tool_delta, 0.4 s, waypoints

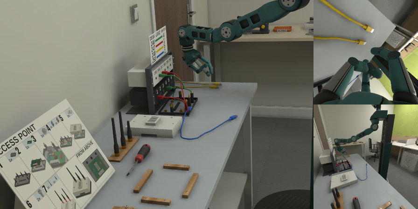R 201 682 2284, 61 74 -27, 68 -67 -30, 35, tips 0 29 106, 20 12 153, -21 12 152. Base. Camera 1556, -3 34 94, 100 8 0

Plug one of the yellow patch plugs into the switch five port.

R500466560500500500501t500500500i500500500m501500499 B500500500
